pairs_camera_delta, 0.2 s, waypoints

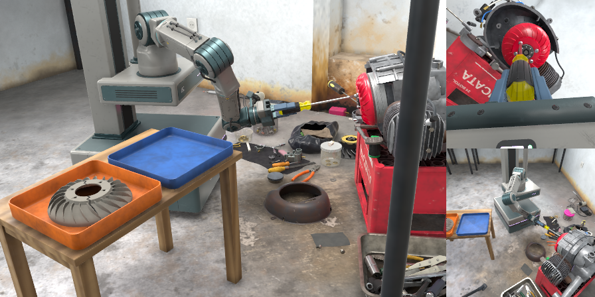R 246 -142 1675, 97 -17 -20, -25 -44 -86, 31. Base. Camera 952, -6 -91 -42

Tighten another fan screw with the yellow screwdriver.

position x=+2 y=-1 z=+0 rotation rx=+0.2 ry=+0.7 rz=-0.1 grip=-10 | base forward=+0 left=+0 turn_left=+0.0
